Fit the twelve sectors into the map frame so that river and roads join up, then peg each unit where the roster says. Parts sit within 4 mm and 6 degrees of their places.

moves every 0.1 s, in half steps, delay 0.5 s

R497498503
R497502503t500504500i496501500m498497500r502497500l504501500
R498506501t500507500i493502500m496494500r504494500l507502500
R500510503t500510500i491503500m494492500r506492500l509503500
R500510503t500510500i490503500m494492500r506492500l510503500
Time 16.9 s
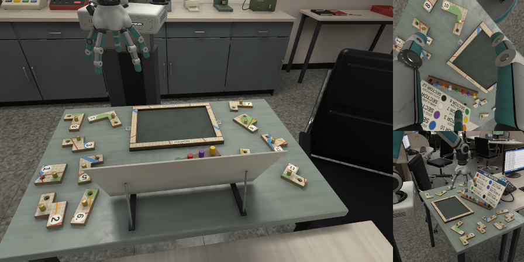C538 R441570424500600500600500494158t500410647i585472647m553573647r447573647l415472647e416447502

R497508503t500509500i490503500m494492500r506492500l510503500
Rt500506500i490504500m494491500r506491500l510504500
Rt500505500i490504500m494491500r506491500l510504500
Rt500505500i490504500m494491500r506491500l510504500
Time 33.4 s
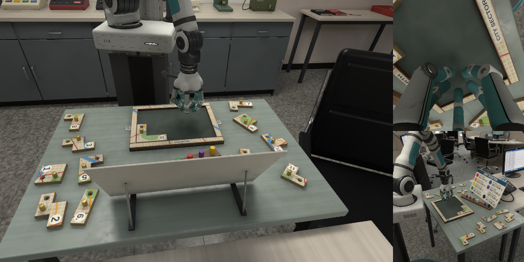C538 R500624447500600500596500528031t500477646i522493647m513519647r486519646l478493647e463475485

R602498565500474500500
R593498558500478497500
R581500549500482497500
R562506539502486499500
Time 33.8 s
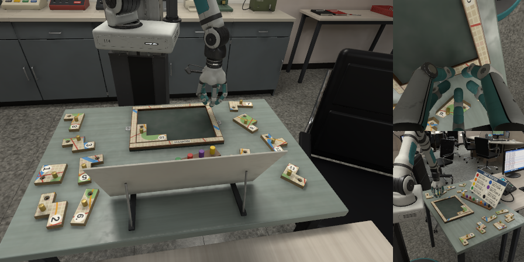C538 R526624463500600500588500547031t500477646i522493647m513519647r486519646l478493647e474479493

R546514529502488499500
R527518516
R512518508500496500500
R503510503
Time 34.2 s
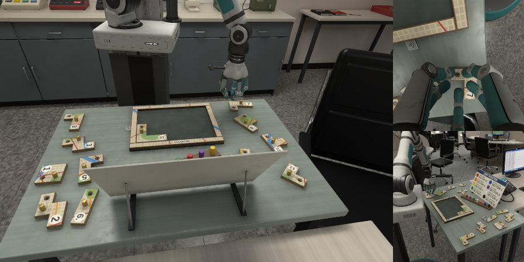C538 R544624474500600500580501560031t500477646i522493647m513519647r486519646l478493647e483484499

R500502503
hold
hold
hold
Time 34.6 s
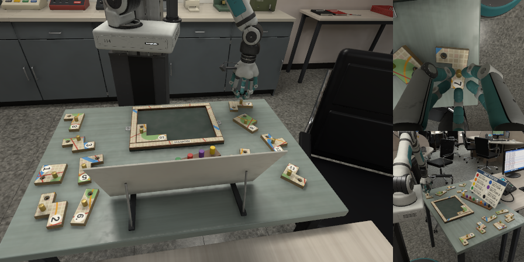C538 R553627480500600500576500565031t500477646i522493647m513519647r486519646l478493647e488489501

hold
R499498498
hold
R499498498
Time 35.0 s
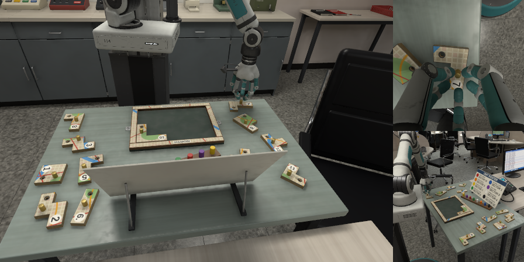C538 R553628480499600500575501566031t500477646i522493647m513519647r486519646l478493647e489489501

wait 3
R497514500t500503500i497501500m498496499r502498500l503501500
R497528500t500504500i495502500m497495499r503496500l504502500
R499532498m497495500l505502500
R500524500t500504500i495502500m497496500r503496500l505502500
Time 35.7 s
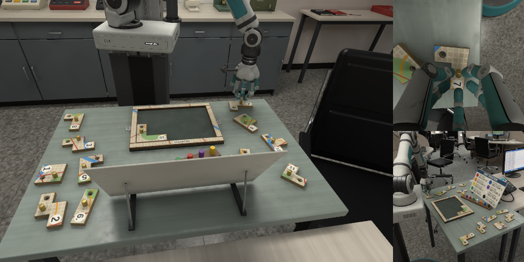C538 R553628480499600500575501566031t500477646i522493647m513519647r486519646l478493647e489489501

R498514501t500504500i495502500m497496500r503496500l505502500
Rt500504500i495502500m497496500r503496500l505502500
Rt500504501i494502500m497496500r503496500l505502500
R497498500499500498500t500504501i494502500m497496500r503496500l505502500
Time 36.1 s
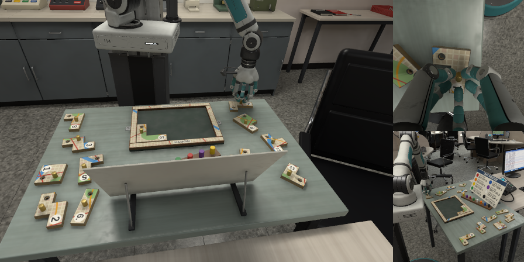C538 R553633480499600500575501566023t500480646i518494647m511515646r489516647l481494647e491492500

R497498500t500505500i496501499m497495499r503496499l506502499
Rt500506499i499500498m499499499r501499499l501500499
Rt500504498i492502496m496495497r504495497l507502497
Rt500509494i484505491m491488491r508488492l515504491
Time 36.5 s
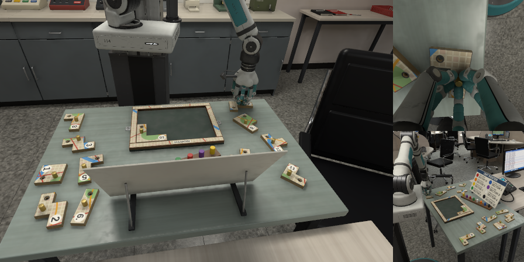C538 R553635480499600500575501566013t500485646i513496647m508511647r492512647l486496647e492494500

Rt500514491i477507486m487481486r513482487l522507486
Rt500515490i477508484m486480484r513481485l523507484
R498494501m487481485
R498478501
R497460500502502499500
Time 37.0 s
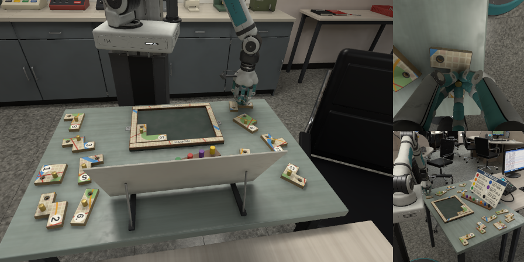C538 R553635480500600499575500566009t500488647i511496647m507510647r493510647l488497648e491493500

R492450494502510499500
R487450485500520500500
R478460474500538500500
R469470461500556500500
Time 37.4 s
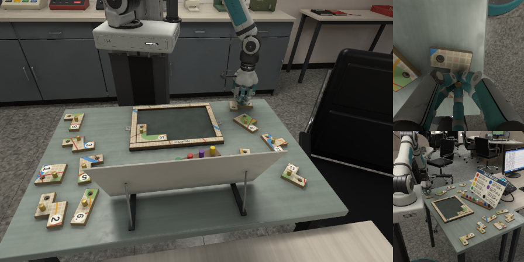C538 R553634480500600499575500566007t500488646i511497647m506509647r493509647l489497647e491492500

R462484451500568500500
R456494445500576500500
R455498444500580500500
R455498444501582502500
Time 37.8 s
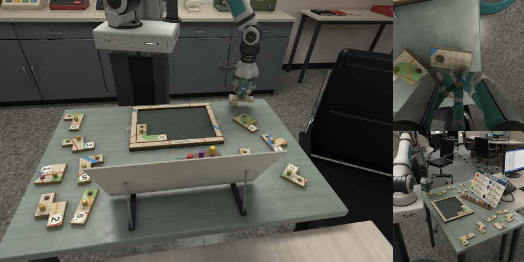C538 R551624477500600500585500553007t500488646i511497647m506509647r493509647l489497647e485486500

R455498444498582501500
R455498444498580501500
R455498444500580500500
R455498444500580500500
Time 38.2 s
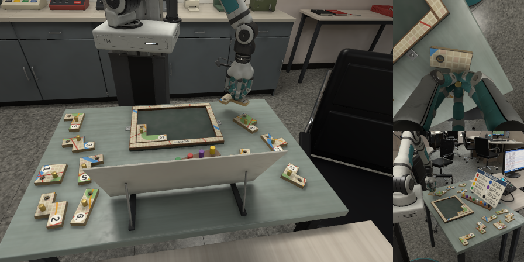C538 R542622465501600500600499502007t500488646i511497647m506509647r493509647l489497647e480483495

R455496444498580501500
R455496444498582501500
R455498444500582500500
R455498444499580498500
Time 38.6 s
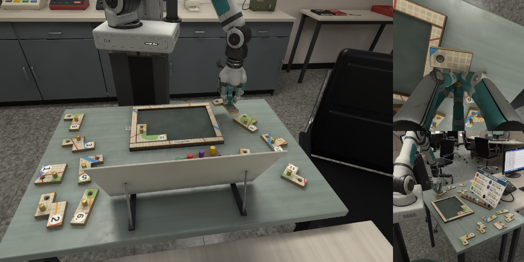C538 R532622451500600500579500438007t500488646i511497647m506509647r493509647l489497647e476483488

R455498447497580500500t500514491i478508485r514483485l522508484
R455498447498582501500
R456498445500582500500
R456498445500578500500
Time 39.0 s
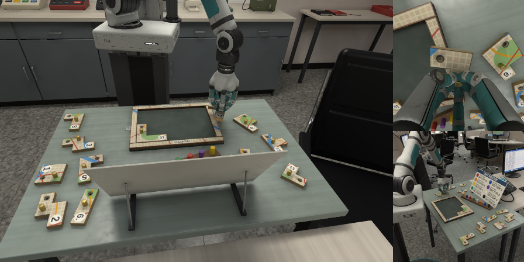C538 R524622440500600500537500407007t500488646i511497647m506509647r493509647l489497647e472482482

R461504454500568500500
R469514463500556500500
R479526478498536501500
R487530488497520500500
